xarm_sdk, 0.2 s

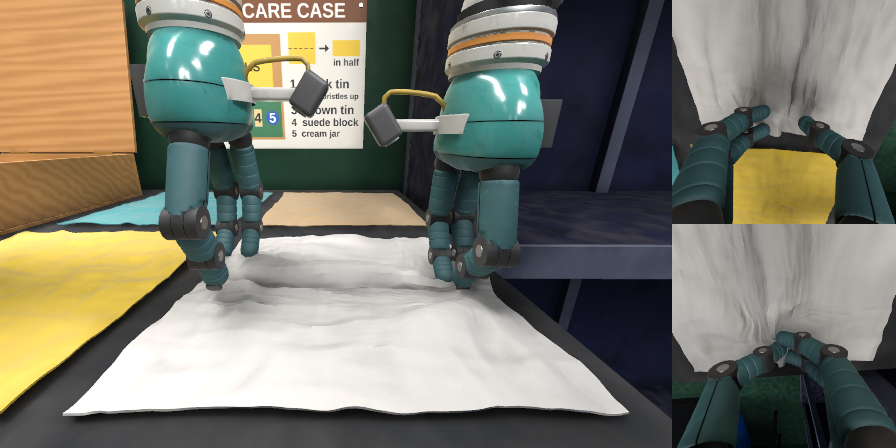R 387 -103 14, 1 1 -100, 100 -3 1, 0, tips 0 -6 140, 12 -1 143, -12 6 143. L 384 88 34, 2 0 -100, -100 -3 -2, 31, tips 0 25 146, 12 -23 147, -12 -23 147. Base. Head 0 17. Camera 181 0 120, 96 0 -29, 0 -100 0
right.set_servo_cartesian([386.6, -103.0, 13.7, 179.2, -0.4, 88.2])
right.set_gripper_position(0)
right.move_thumb(0.0, -5.6, 140.0)
right.move_index(11.5, -0.5, 143.3)
right.move_middle(-11.5, 6.1, 143.1)
left.set_servo_cartesian([384.0, 88.0, 33.5, -178.9, -0.3, -88.4])
left.set_gripper_position(207)
left.move_thumb(0.0, 24.7, 145.7)
left.move_index(11.5, -23.0, 146.9)
left.move_middle(-11.5, -23.2, 146.7)
base.move(0.0, 0.0, 0.0)
head.move(0.0, 17.1)

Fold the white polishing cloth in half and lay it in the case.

right.set_servo_cartesian([385.2, -103.5, 8.1, 179.4, -0.2, 88.3])
right.move_thumb(0.0, 11.9, 129.9)
right.move_index(11.5, -19.3, 133.1)
right.move_middle(-11.5, -8.6, 135.6)
left.set_servo_cartesian([383.4, 88.0, 27.0, -179.0, -0.3, -88.4])
left.set_gripper_position(273)
left.move_thumb(0.0, 30.0, 145.7)
left.move_index(11.5, -28.6, 146.9)
left.move_middle(-11.5, -28.8, 146.7)
base.move(-0.1, -0.2, 0.0)
head.move(0.1, 17.0)
